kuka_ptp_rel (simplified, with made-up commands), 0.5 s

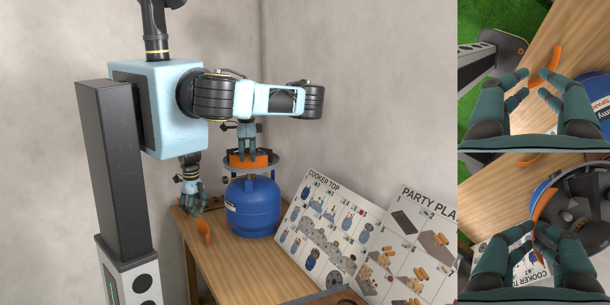R joints 80 9 -93 97 -103 85 -140, 382 65 1028, 3 4 -100, 65 76 6, 0, tips 19 -5 131, 19 7 131, -19 5 131, -19 -7 131. L joints 61 55 -125 125 34 -60 -70, 224 199 822, 1 0 -100, 96 29 1, 14, tips 19 15 131, 19 -15 131, -19 -15 131, -19 15 131. Torso joints 830. Base. Camera -391 -957 1466, 53 79 -31, 82 -57 -5

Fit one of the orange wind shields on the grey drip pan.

R: PTP_REL {A1 -0.62, A2 -0.07, A3 -0.68, A4 -0.47, A5 -0.67, A6 -0.76, A7 -0.21}
L: GRIP(14.1)
